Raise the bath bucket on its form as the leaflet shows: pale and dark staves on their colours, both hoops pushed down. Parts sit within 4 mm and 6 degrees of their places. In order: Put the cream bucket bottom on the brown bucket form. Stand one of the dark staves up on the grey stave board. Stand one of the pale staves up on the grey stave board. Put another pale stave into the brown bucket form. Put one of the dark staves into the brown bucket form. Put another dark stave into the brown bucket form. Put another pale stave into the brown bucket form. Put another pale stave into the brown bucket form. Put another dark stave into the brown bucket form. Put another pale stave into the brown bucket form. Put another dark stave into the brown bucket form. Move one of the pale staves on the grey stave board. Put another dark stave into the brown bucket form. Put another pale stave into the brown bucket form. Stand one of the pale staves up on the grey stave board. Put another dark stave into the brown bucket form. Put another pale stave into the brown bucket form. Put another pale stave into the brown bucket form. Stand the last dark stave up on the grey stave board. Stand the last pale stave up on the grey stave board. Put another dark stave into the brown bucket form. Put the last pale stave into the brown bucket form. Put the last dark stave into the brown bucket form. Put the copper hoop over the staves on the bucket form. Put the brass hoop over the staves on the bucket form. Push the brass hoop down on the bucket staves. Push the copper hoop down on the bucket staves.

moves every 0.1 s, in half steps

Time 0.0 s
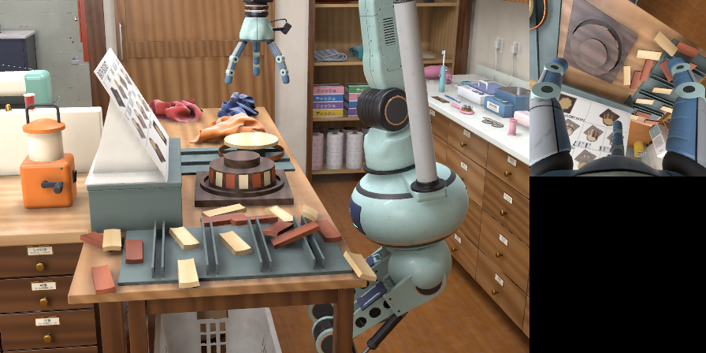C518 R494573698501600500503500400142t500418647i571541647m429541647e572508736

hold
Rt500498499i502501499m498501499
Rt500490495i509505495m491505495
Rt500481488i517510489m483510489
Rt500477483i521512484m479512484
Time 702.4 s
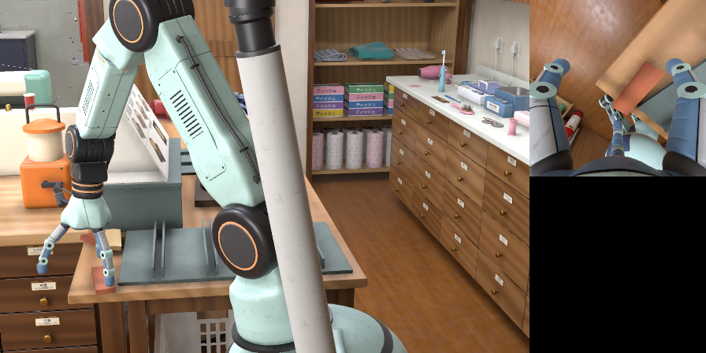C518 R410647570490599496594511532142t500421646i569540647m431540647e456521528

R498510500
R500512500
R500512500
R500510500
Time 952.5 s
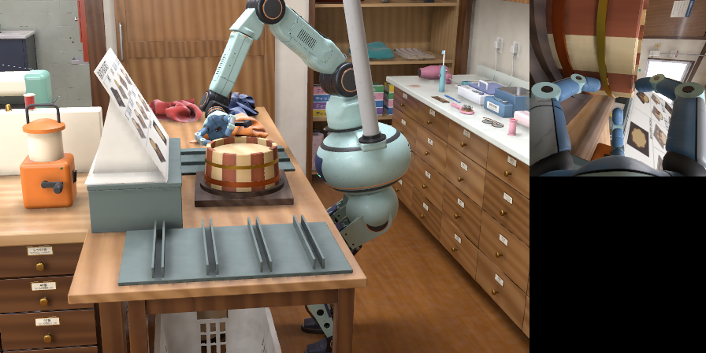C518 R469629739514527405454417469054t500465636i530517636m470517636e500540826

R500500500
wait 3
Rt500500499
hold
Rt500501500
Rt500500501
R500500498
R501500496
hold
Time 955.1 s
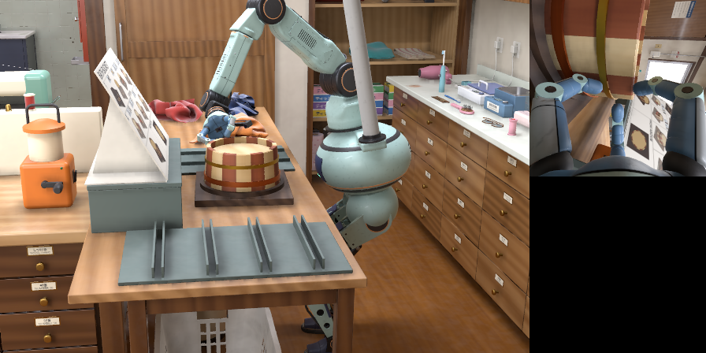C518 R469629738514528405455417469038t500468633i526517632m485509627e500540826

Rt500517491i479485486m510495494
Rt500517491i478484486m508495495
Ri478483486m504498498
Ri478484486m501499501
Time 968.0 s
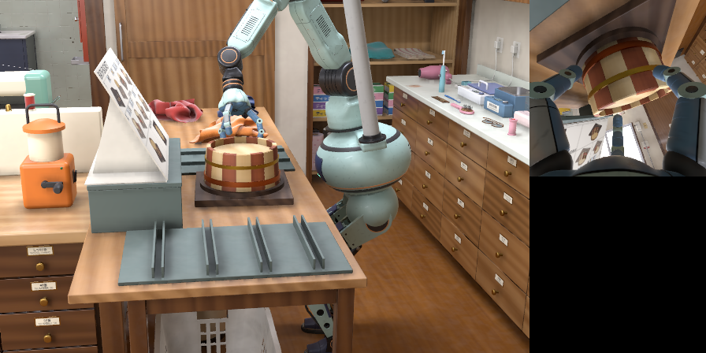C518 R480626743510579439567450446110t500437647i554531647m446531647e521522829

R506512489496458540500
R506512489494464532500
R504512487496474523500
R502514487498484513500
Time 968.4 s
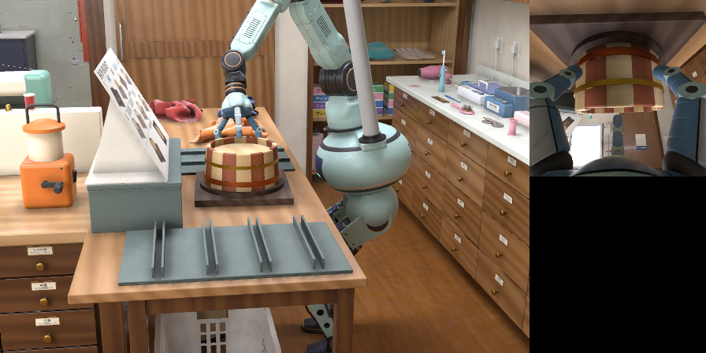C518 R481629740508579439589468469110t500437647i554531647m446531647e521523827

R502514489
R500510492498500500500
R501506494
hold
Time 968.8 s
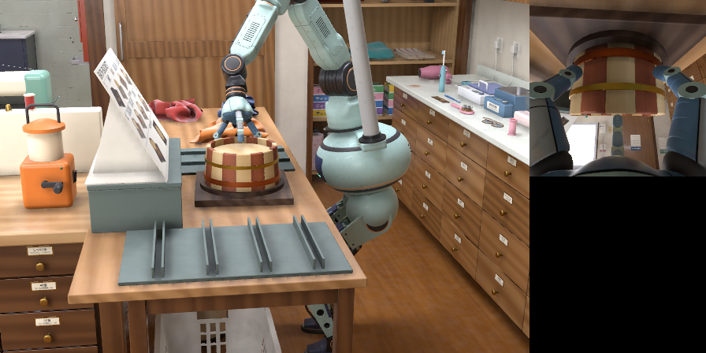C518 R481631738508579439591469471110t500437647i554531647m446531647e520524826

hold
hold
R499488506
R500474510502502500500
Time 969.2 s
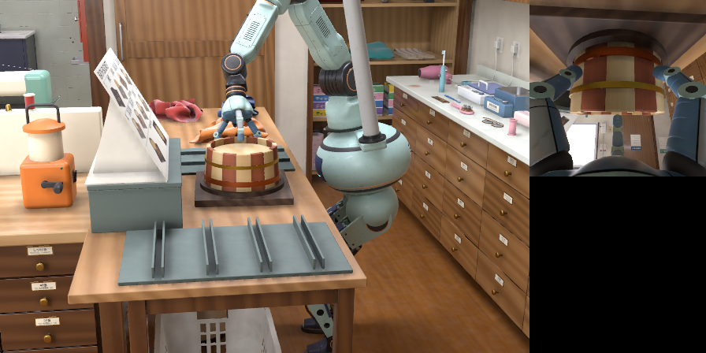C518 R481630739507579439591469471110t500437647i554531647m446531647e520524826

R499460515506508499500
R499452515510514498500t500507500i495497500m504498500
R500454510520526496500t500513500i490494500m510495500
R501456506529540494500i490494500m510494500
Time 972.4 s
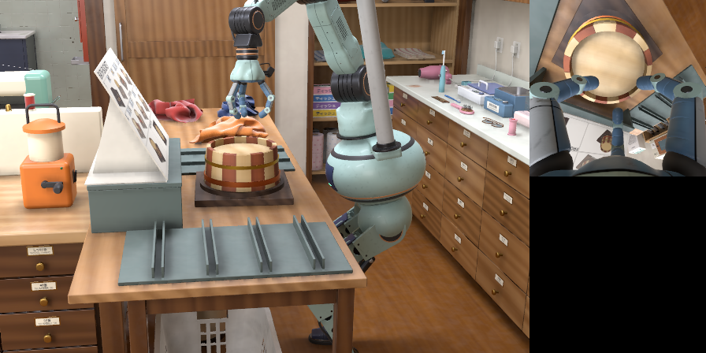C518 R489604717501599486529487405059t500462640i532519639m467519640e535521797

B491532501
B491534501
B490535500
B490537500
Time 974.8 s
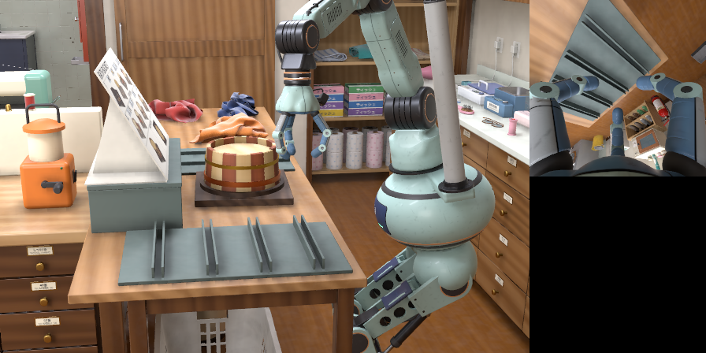C518 R518604620502599487530487406059t500462640i532519639m467519640e563521701

B492527500
B493526500
B494524500
B494521501
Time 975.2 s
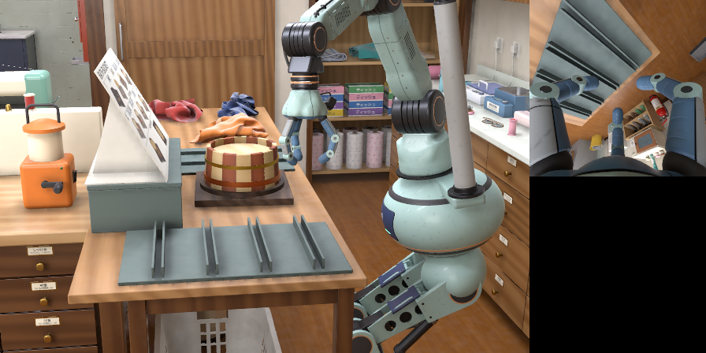C518 R521604609502599486530487406059t500462640i532519639m467519640e566521689

B494519501
B495517500
B496515500
B497513500
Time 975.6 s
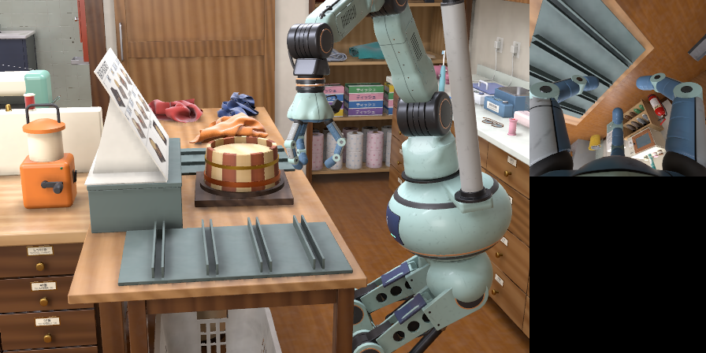C518 R523604602502599486530487406059t500462640i532519639m467519640e569521682

B497511500
B497508500
B498506500
hold
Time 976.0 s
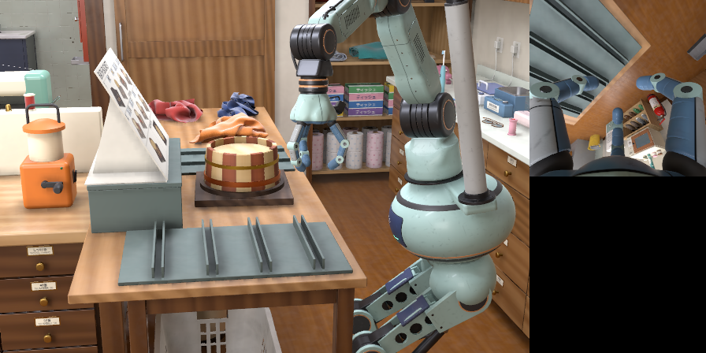C518 R524604599501599486530487406059t500462640i532519639m467519640e570521678

hold
hold
hold
hold
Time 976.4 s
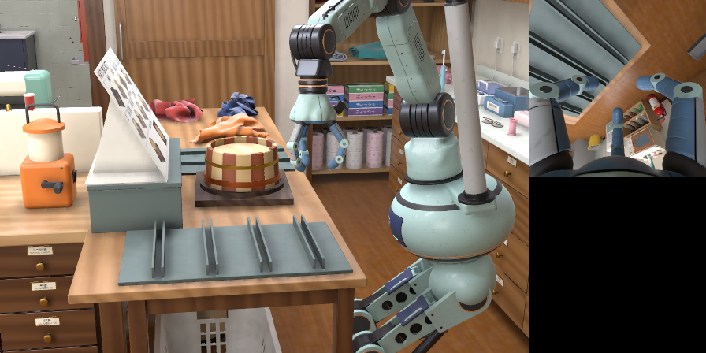C518 R524604599502599486530487406059t500462640i532519639m467519640e570521678

R490506520507504507500t500501499i497498496m503498496
R478512543515510515500t500505494i496498494m504498494
R466518568525514524500t500505493i496498494m504498494
R455524584532518530500t500504497i498499500m502499500
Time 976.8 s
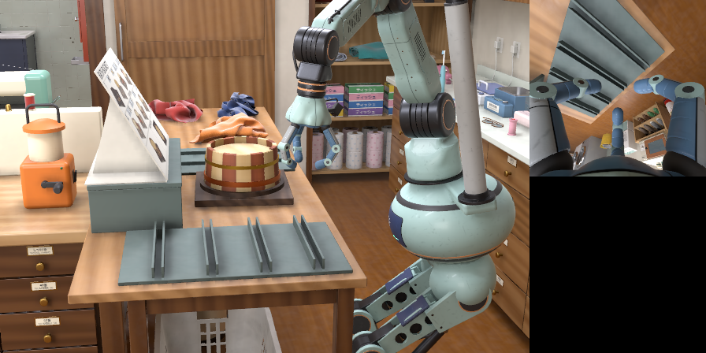C518 R518607610488599500524503403049t500467634i528516634m472517634e571520680

R451526593539520533500t500506499i492495498m508495498
R451528593541522533500t500499500i500500499m500499498
R451528591541522531500t500502500i497498498m503498498
R449528594542520528500t500498499i503502499m497502499
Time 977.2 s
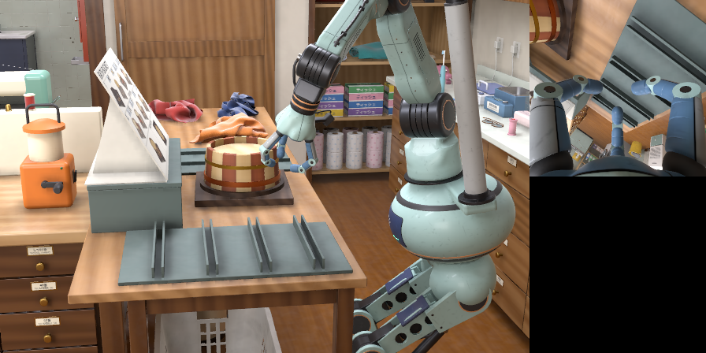C518 R507613631469590531505534406043t500469634i525514633m475514633e570521679

R449530594544520528500
R449530594544520528500
R449530594546520526500t500499499
R447530594545520522500
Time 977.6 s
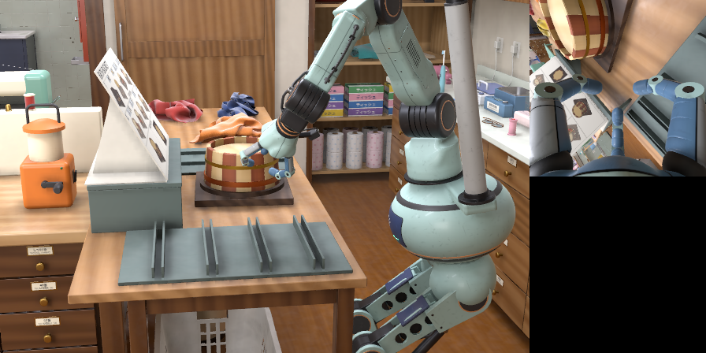C518 R496618652461568562484561423047t500468633i527516632m473516633e564526674

R447532594547522519500
R447532596549522519500
R449532594548520517500
R454530586542516514500
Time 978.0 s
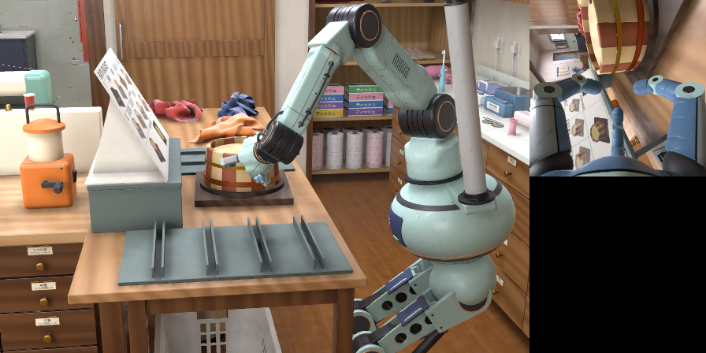C518 R485624673466538586465580451048t500468632i527516632m473516633e551539668

R467524570531512510500
R483518550515506505500
R493514538507502503500
R496512533
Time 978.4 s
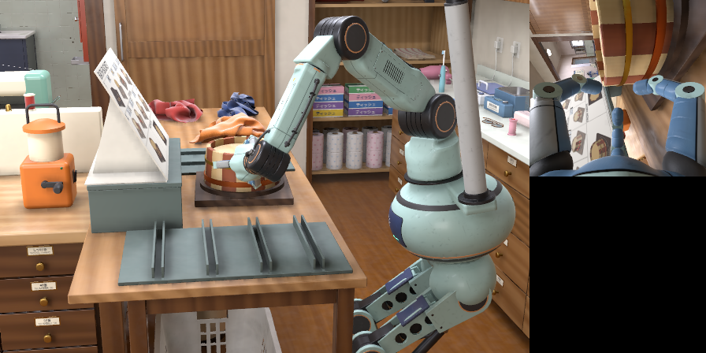C518 R482627684469528591461583461048t500468632i527516632m473516633e544546668

R498510523
R499506516
R500502508
hold
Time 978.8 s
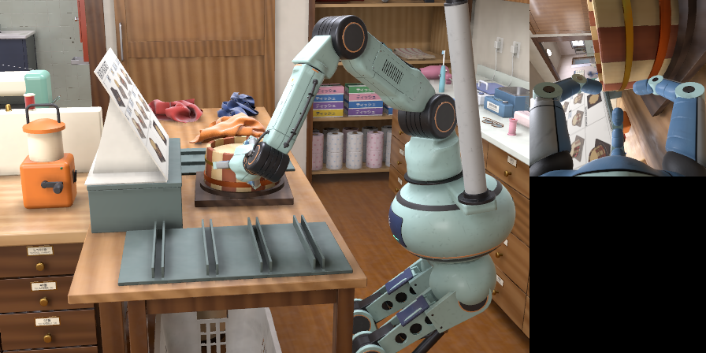C518 R481628687469528591461583461048t500468632i527516632m473516633e543546670

hold
Rt500499502i502501502m498501502
R501502504500498500500
R504502509500496500500
R504502511500496500500
R504504509500496500500
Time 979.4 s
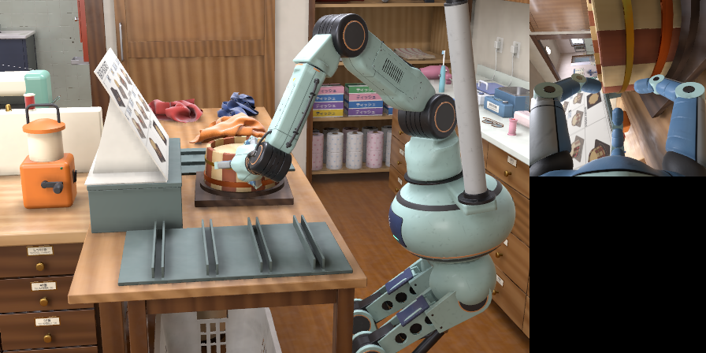C518 R482629689467528590461583460051t500467634i529517634m471517634e544545671

R504504509
R504502509500498500500
R502500510500498500500
R500500508
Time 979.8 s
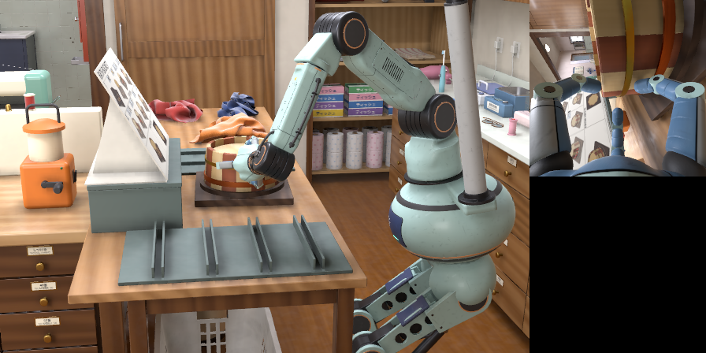C518 R483629691465528589462583459051t500467634i529517634m471517634e544543672

R499500506
R499500506
R499500506
R499500506
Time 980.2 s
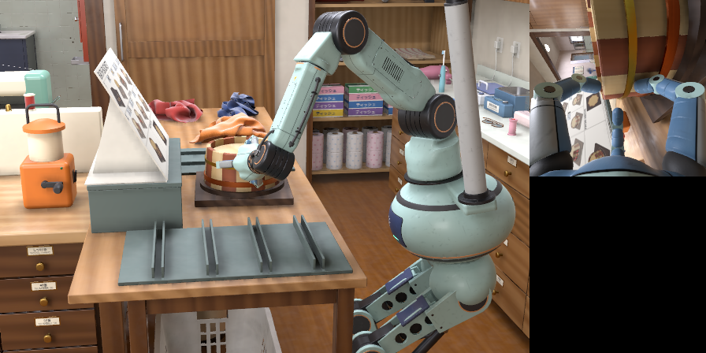C518 R482629692465528589462583459051t500467634i529517634m471517634e544543672

R499500506
R500500508
R500500500
Ri501499502
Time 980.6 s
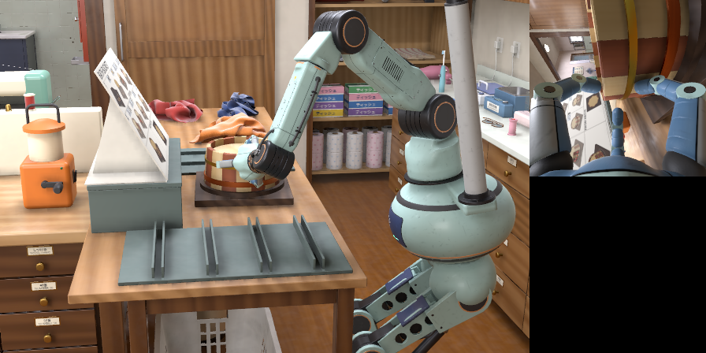C518 R482629692465528589462583459051t500467634i529517634m471517634e544543673

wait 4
R498500502
R499500504i501499501
R499500506
R499498506
R499498506
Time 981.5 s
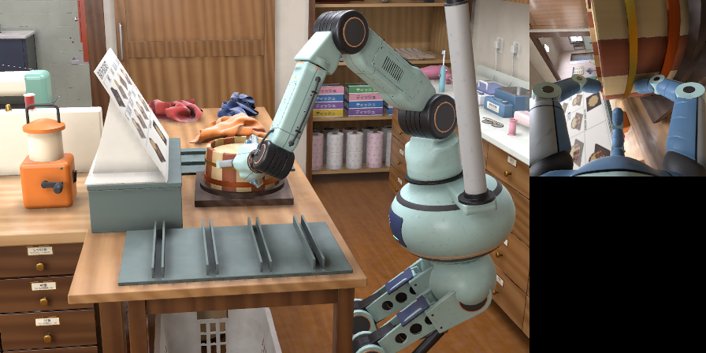C518 R482629692465528589462583459051t500467634i529518634m471517634e544543673

hold
hold
R497500507t500510498i491493499m509495498
R498498509t500502499i497497499m503498499
R498496509t500501499i496497499m503498499
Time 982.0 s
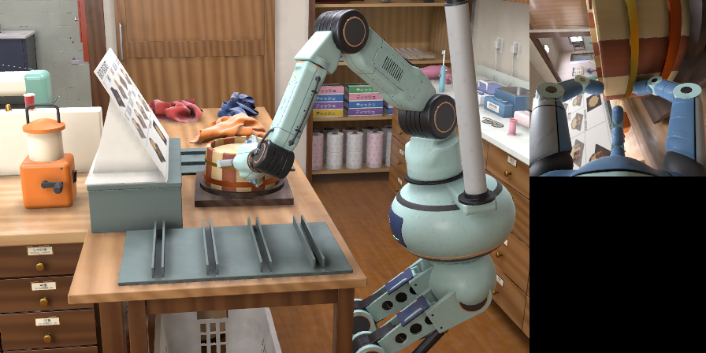C518 R483629693465528589462583459043t500470634i526517633m476514633e544543673

R498498509i499497499
hold
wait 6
R499496506
R499492506
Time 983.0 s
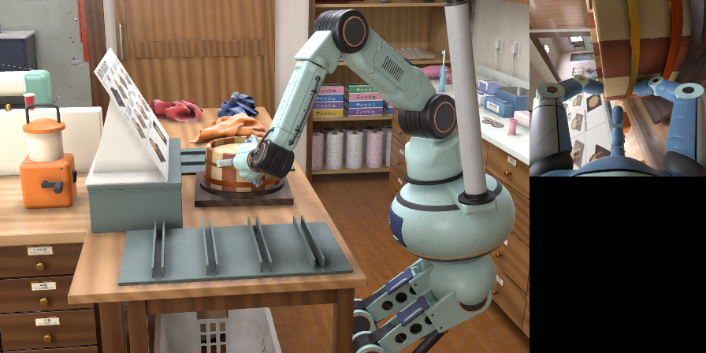C518 R482629693465528589462583459044t500470633i526518632m475514633e544542673

hold
R499492504
R499492504
R499490506
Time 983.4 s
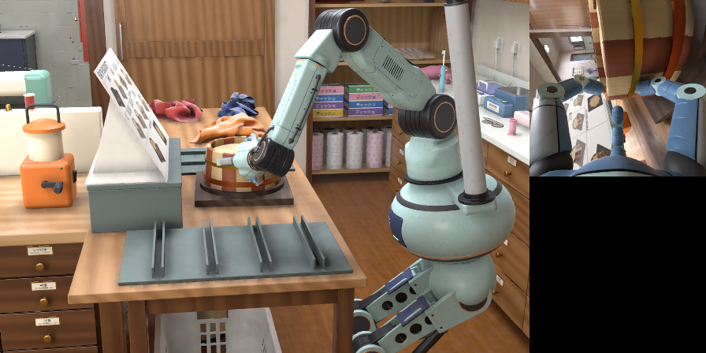C518 R482628693465528589462583459046t500470633i528520633m475514633e545542673

hold
Ri496493499
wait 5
R499494506
R499492506
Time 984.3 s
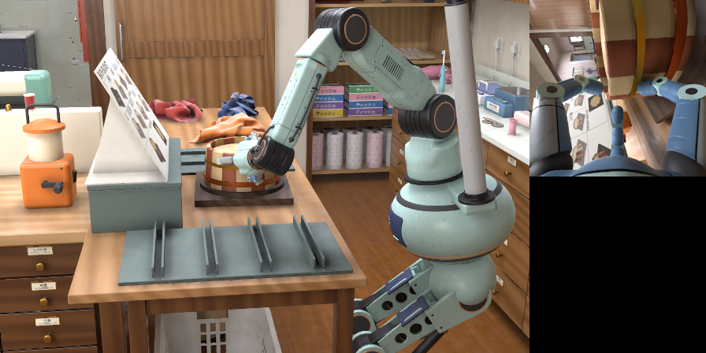C518 R482627693465528589462583459048t500470633i529523634m475514633e545541674

R499492506
hold
hold
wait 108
R500500502500500500500
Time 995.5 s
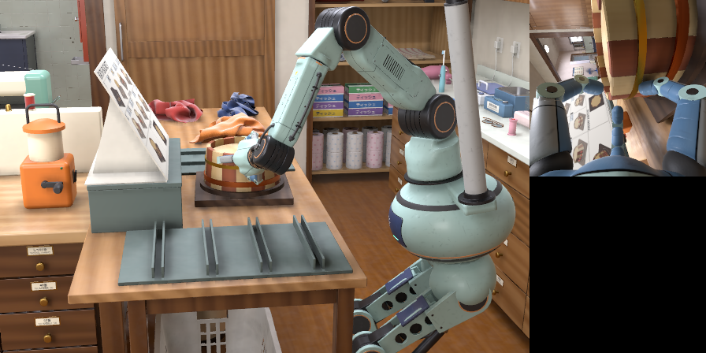C518 R482626693465528589462583459048t500470633i529524634m475514633e545541674

hold
hold
hold
R500500500500500500500
hold
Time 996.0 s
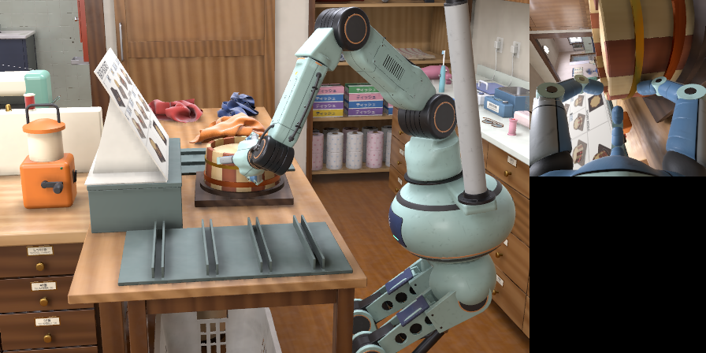C518 R483627693465529589462582458046t500470633i528521634m475514633e545541674

hold
Ri496493498
hold
Rt500503499i492491496m504498498
Rt500505498i489489494m507496496
Rt500505498
Rt500507497i485487492m507496496
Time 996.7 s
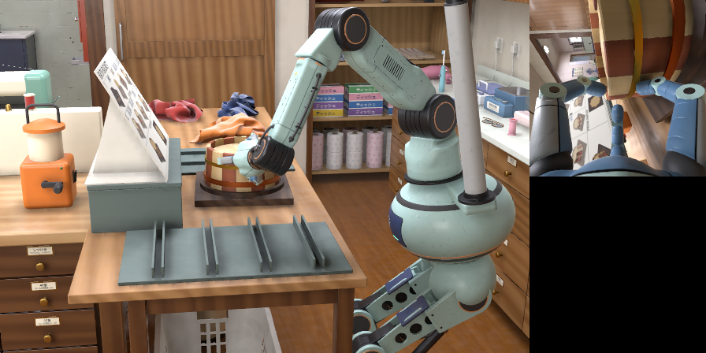C518 R483627693465529589462582458039t500474631i528521634m481511630e545541674

Rt500505498i486488493m504498498
Rt500497502i495494498m494503503
Rt500495503i495493498
Ri494492497
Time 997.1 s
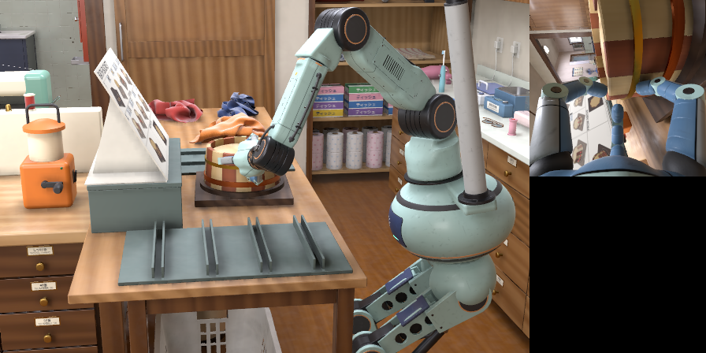C518 R483627692465529589462582458040t500474632i528521635m479512631e545541674

Ri493490496
Rt500500499i492489496
Ri491488495
Ri490487494
Ri489486493
Ri488485492
Rt500500501i488484492
R499492506i487483491
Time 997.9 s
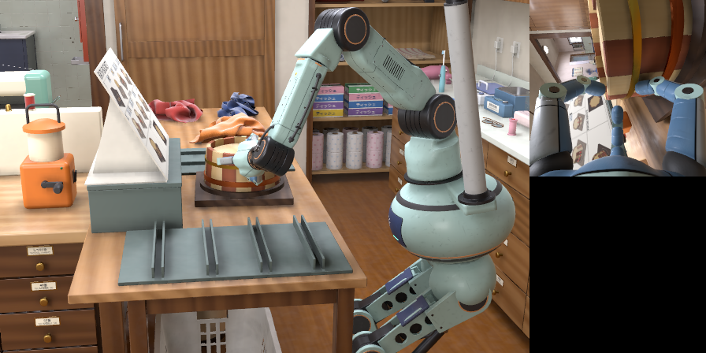C518 R483628692465529589462582458042t500473632i527519635m477513632e545541674

R498486509504498499500i487482490
R498486511i486482490
R498490509i486482489
R499492506i490486492
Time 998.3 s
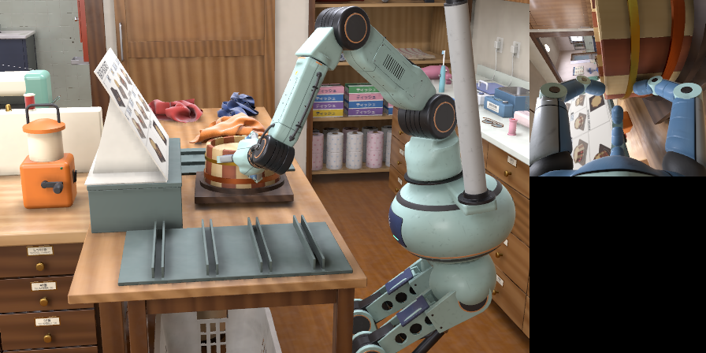C518 R482626693465528589462583459041t500472633i526517634m477513632e545541674

Rt500504498i494493497m505498498
Rt500508496i491493495m509495495
Rt500510495i488491494m512493493
Rt500505497i489488494m507496496
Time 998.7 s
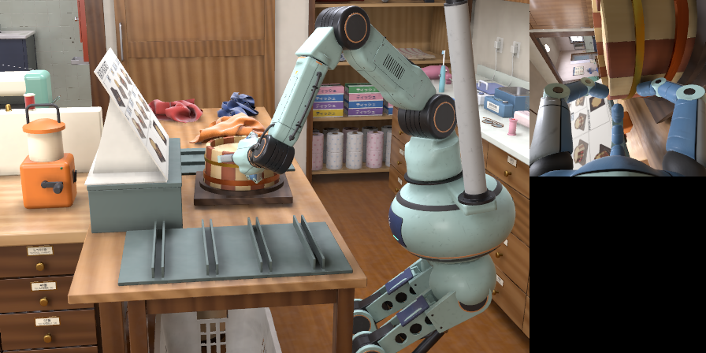C518 R482626693465528589462583459033t500480630i527523634m484509628e545541674

Rt500493503i496490498m492505505
Ri502496501
Ri503496502m491505505
R500498502t500498501i503496502
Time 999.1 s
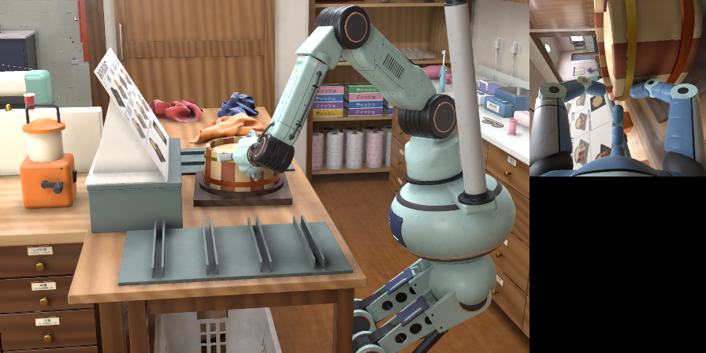C518 R482625694465528589462583459036t500473632i521515631m478513632e545540675

Ri503496502
R501498504i503495502
R501496504i504495501
Ri504494501
